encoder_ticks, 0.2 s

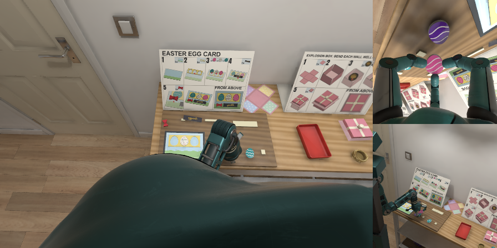R joints 46 1 110 -25 -112 -41, 308 -294 65, 36 -36 -86, 91 -6 41, 34, tips 0 -26 137, 22 13 137, -21 12 136. Torso joints 735. Base. Camera 91 -21 811, 44 -15 -88, -32 -95 0
2569,2062,3301,1767,773,1584,34,0,-26,137,22,13,137,-21,12,136,735,0,0,2048

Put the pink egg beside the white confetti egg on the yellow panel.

2567,2036,3331,1832,776,1704,19,0,-24,135,18,10,134,-17,10,134,735,0,0,2048
